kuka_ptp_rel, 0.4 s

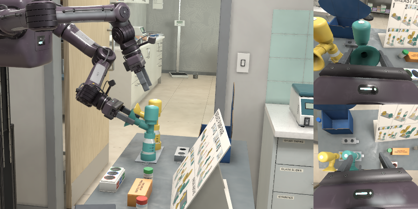R joints 100 40 -94 94 -74 -12 -43, 613 -168 1182, 44 4 -90, 10 -100 0, 80. L joints 57 7 -112 85 50 -76 -116, 548 -87 1028, 91 -2 -42, -1 -100 2, 76. Torso joints 891. Base. Camera 919 -1737 1471, -16 96 -22, 98 17 3

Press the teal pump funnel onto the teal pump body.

R: PTP_REL {A1 -0.12, A2 0.24, A3 -0.05, A4 -0.30, A5 0.27, A6 0.15, A7 -0.50}
L: PTP_REL {A1 0.72, A2 1.78, A3 -4.34, A4 1.01, A5 2.29, A6 7.74, A7 1.73}
L: GRIP(65.6)
SET_base({forward -0.3, left 0.1, turn_left 0.02})
